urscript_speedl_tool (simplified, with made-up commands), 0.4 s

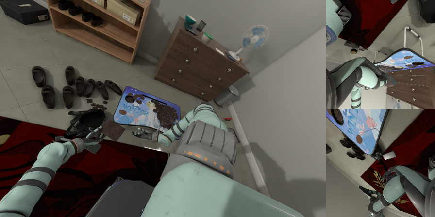R 111 624 275, -95 -27 15, -28 96 0, 35, tips 13 6 97, 13 71 94, 5 37 63. L -61 631 253, 34 -13 93, -68 -72 14, 0, tips 13 -33 104, 18 -40 105, 3 -44 105. Camera 1066, 35 73 58, 90 -44 0

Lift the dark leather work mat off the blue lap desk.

right: speedl(in_tool([0.048, -0.006, -0.012, 0.31, 0.41, 0.51]), a=5)
right: rq_move(152)
right: set_thumb([0.000, -0.004, 0.002])
right: set_index([0.001, -0.004, -0.004])
right: set_middle([0.000, 0.000, 0.000])
left: speedl(in_tool([0.002, 0.005, -0.023, 0.07, 0.03, 0.11]), a=5)
left: rq_move(255)
left: set_thumb([0.000, 0.000, 0.000])
left: set_index([0.000, 0.000, 0.000])
left: set_middle([0.000, 0.000, 0.000])
